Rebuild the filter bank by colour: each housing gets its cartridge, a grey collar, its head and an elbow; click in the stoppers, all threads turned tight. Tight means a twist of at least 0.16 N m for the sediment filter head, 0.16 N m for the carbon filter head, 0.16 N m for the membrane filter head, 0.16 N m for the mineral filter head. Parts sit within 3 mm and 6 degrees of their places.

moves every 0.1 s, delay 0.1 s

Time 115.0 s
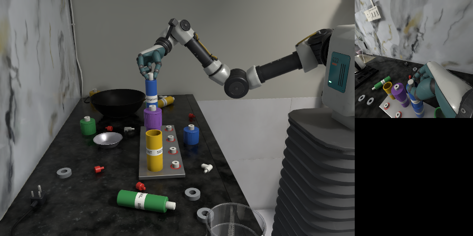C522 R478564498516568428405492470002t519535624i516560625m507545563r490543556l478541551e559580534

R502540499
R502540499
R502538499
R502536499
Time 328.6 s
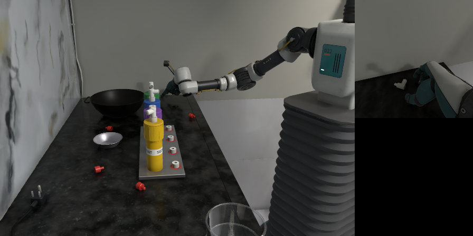C522 R482620627438575525537500593033t515513625i515580625m506543574r490541566l478539560e582593604

R491504507500501501500t501506499i500495499r500500499l501500499
R486508510t500501500i500499500r500499500l501500500
R484509509t500506499i500494499m500500499r500500499l500500499
R487510507501501500500t500504500i500496500m500500501r500500501l500499500
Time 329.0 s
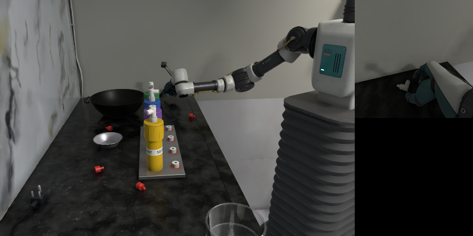C522 R478623630438574525538501593029t515516624i515578625m506543574r490540566l479539559e579594601

R491508505t500504500m500500501
R496504502t500503501i500497501
Rt500503500i500497500
Rt499504500i499496500l500501500
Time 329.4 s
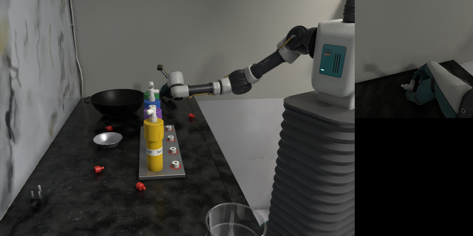C522 R474626632438574526539500592022t516521625i515573625m506543574r490540566l479538559e575595595

Rt499505500i500495500
Ri500496500
Rt499501500i500499500
Rt500508498i501492498m500500499r500500498l500500499
R502495500t500515496i502485496m500500497r500500497l500500497
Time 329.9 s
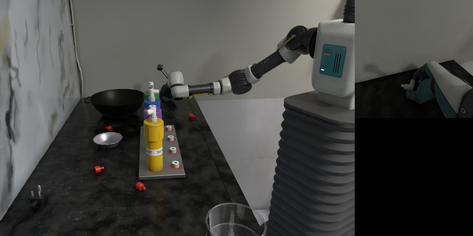C522 R474626632438574526539500592019t516523625i515570626m506543574r490540567l479539559e575595594

R502486499500499500500t500519495i502482495l501500497
R501472495499496498500t500513497i501488497m500500497r500500497
R501459488498492495500t501507499i501493499m500500497r500500497l501501498
R502455478497487491500m500500497l500500498
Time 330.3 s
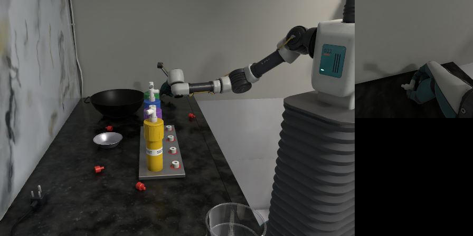C522 R474622631438575524537500593016t515525624i515569625m506543571r490540563l479539557e575593597

R502457469496481487500m500500497r500500497l500500498
R501463464495477485500t501510498i501490498m500500497l500500498
R501466462495475484500t501512497i501489497m500500497r500500497l500501498
R501469462495475485500t501514497i501487497m500500497l500501498
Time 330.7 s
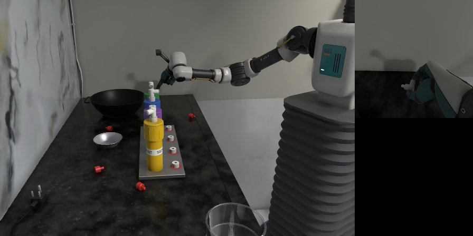C522 R475606620447585507514500599017t516524625i515569625m506543567r490540560l479540554e574586604

R500470462496475486500t501511497i501489497m500500497r500501498l500501498
R500471461496474487500t501509498i501491498m500501498
R500474461496473489500t501507498i501493498r499501499l500501499
R501476461497472490500i501493499m500501499r499501499
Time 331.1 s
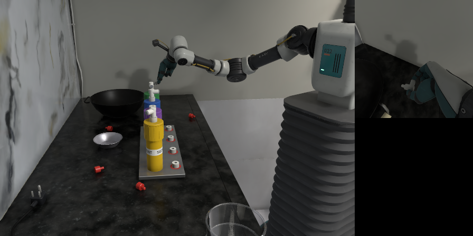C522 R476595604466593487480506598017t516524624i515569625m506544564r491541557l479541552e570582603

R501477462498472492500
R501478462498472493500r500502499
R500479462498472494500
R500480461499471495500
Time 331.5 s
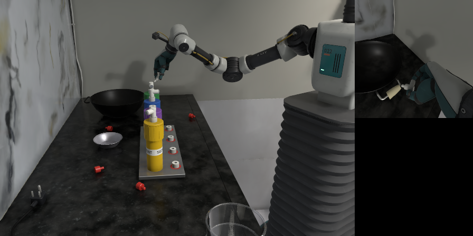C522 R477587589485596475446514583018t516524624i515569625m506545563r490542556l478542551e565580597

R501481461499471497500
R502482462499471498500
R502482462499470500500
R501483461500470501500
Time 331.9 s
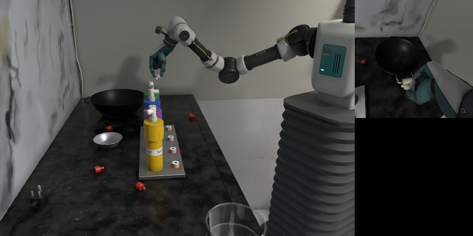C522 R477580573502596471419518556018t516524624i515569625m506545563r490543556l478542551e559579588

R502484461500471502500
R502484461500471503500
R503485462501472504500
R503485462501472506500
